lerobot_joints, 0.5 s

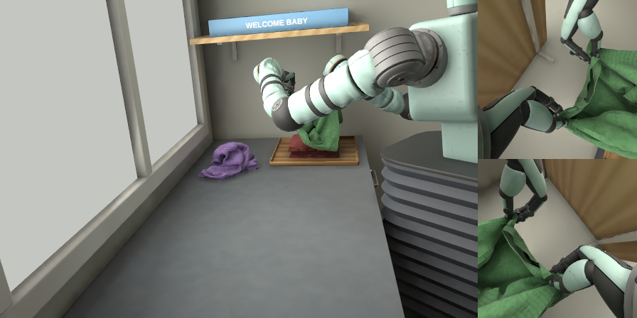R joints 50 6 -38 103 22 -157 120, 528 -105 1008, 37 -44 -82, 68 -47 56, 0, tips 10 35 104, 19 45 106, 4 51 105. L joints 62 23 -28 72 97 -55 -35, 636 -18 1009, 37 -44 -82, -20 83 -53, 0, tips 14 -34 105, 18 -46 106, 3 -39 106. Torso joints 250. Base. Camera -447 1061 1290, 75 -57 -32, -63 -77 -9
{"right_j1.pos": 49.6, "right_j2.pos": 5.7, "right_j3.pos": -38.2, "right_j4.pos": 102.6, "right_j5.pos": 21.5, "right_j6.pos": -156.8, "right_j7.pos": 119.7, "right_grip.pos": 1, "right_thumb_x.pos": 10.2, "right_thumb_y.pos": 35.2, "right_thumb_z.pos": 103.7, "right_index_x.pos": 18.9, "right_index_y.pos": 45.1, "right_index_z.pos": 106.4, "right_middle_x.pos": 4.2, "right_middle_y.pos": 51.5, "right_middle_z.pos": 104.5, "left_j1.pos": 61.6, "left_j2.pos": 23.5, "left_j3.pos": -28.5, "left_j4.pos": 71.9, "left_j5.pos": 96.8, "left_j6.pos": -55.1, "left_j7.pos": -35.0, "left_grip.pos": 0, "left_thumb_x.pos": 13.7, "left_thumb_y.pos": -34.0, "left_thumb_z.pos": 104.8, "left_index_x.pos": 18.4, "left_index_y.pos": -46.0, "left_index_z.pos": 105.5, "left_middle_x.pos": 3.3, "left_middle_y.pos": -39.0, "left_middle_z.pos": 105.9, "t1.pos": 250.3, "forward.pos": 0.0, "left.pos": 0.0, "turn_left.pos": 0.0}

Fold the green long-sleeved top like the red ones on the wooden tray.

{"right_j1.pos": 51.0, "right_j2.pos": -1.8, "right_j3.pos": -36.3, "right_j4.pos": 102.0, "right_j5.pos": 14.7, "right_j6.pos": -158.8, "right_j7.pos": 114.3, "right_grip.pos": 0, "right_thumb_x.pos": 15.7, "right_thumb_y.pos": 59.8, "right_thumb_z.pos": 91.3, "right_index_x.pos": 15.6, "right_index_y.pos": 23.6, "right_index_z.pos": 95.7, "right_middle_x.pos": 3.5, "right_middle_y.pos": 46.2, "right_middle_z.pos": 101.8, "left_j1.pos": 59.7, "left_j2.pos": 29.1, "left_j3.pos": -26.9, "left_j4.pos": 80.3, "left_j5.pos": 98.5, "left_j6.pos": -57.1, "left_j7.pos": -29.7, "left_grip.pos": 0, "left_thumb_x.pos": 16.4, "left_thumb_y.pos": -61.5, "left_thumb_z.pos": 90.3, "left_index_x.pos": 16.2, "left_index_y.pos": -28.6, "left_index_z.pos": 97.3, "left_middle_x.pos": 4.2, "left_middle_y.pos": -28.5, "left_middle_z.pos": 99.1, "t1.pos": 250.5, "forward.pos": -0.1, "left.pos": 0.0, "turn_left.pos": 0.0}
